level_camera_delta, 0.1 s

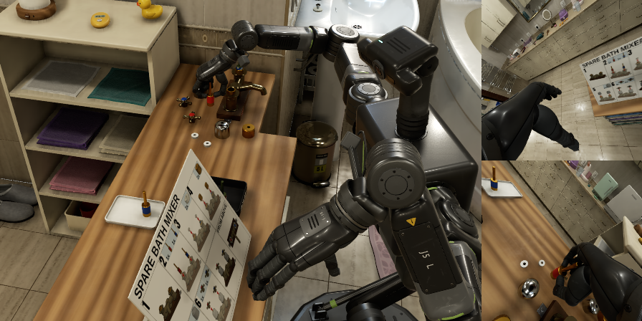R -74 912 1404, 0 100 -1, -99 0 -17, 8, tips 18 31 106, 18 63 108, 6 45 62, -10 42 56, -22 42 51. L 92 623 499, 0 100 0, 99 0 16, 96, tips 15 12 123, 21 -106 124, 4 -106 125, -13 -107 122, -28 -104 102. Base. Camera 1838, 1 64 77, 100 -2 0

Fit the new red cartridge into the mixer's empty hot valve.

R529493549501510499492t500505498i501494497m500500500r500500500l501499500 L500500500500500500500 B500500500
